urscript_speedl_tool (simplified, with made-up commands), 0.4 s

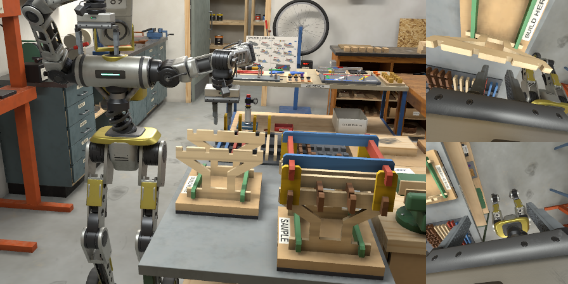R -374 208 1526, 0 100 0, -99 0 11, 110. L 35 428 1476, 2 99 14, -99 0 14, 33. Base. Camera 661, 0 32 95, 100 -1 0

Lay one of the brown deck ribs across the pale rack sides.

right: speedl(in_tool([0.000, 0.000, 0.000, 0.00, 0.00, 0.00]), a=5)
right: rq_move(0)
left: speedl(in_tool([-0.072, -0.046, 0.023, 0.00, 0.03, 0.02]), a=5)
left: rq_move(178)
set_base([0.000, 0.000, 0.000])
